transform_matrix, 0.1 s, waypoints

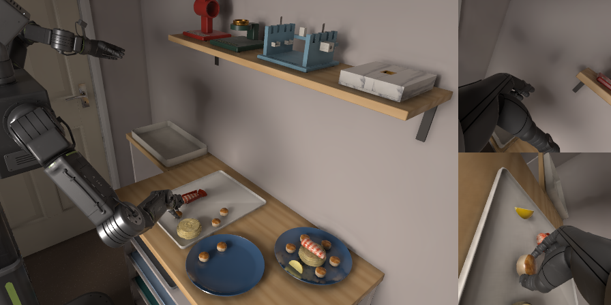R 479 -153 29, 36 -11 -93, 49 87 9, 18, tips 13 18 104, 13 60 106, 5 37 56, -8 35 50, -18 34 45. L 468 181 605, 76 -54 -36, -54 -84 11, 81, tips 13 10 103, 18 -89 104, 3 -89 105, -11 -90 102, -24 -88 86. Base. Camera -47 -1069 903, 57 66 -49, 76 -64 3
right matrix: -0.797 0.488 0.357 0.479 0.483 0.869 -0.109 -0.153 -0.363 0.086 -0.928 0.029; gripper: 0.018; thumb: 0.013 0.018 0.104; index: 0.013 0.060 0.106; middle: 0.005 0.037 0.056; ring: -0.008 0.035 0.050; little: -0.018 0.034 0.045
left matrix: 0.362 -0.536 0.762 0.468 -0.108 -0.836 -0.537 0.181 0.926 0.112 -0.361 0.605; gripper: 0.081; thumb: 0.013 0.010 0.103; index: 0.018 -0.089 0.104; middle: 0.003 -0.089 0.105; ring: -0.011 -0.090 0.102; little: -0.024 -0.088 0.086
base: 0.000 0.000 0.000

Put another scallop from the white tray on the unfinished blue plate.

right matrix: -0.677 0.662 0.323 0.470 0.642 0.745 -0.181 -0.210 -0.360 0.085 -0.929 0.089; gripper: 0.004; thumb: 0.013 0.023 0.104; index: 0.013 0.053 0.105; middle: 0.005 0.036 0.057; ring: -0.008 0.035 0.049
left matrix: 0.361 -0.537 0.763 0.468 -0.109 -0.837 -0.537 0.180 0.926 0.111 -0.360 0.605
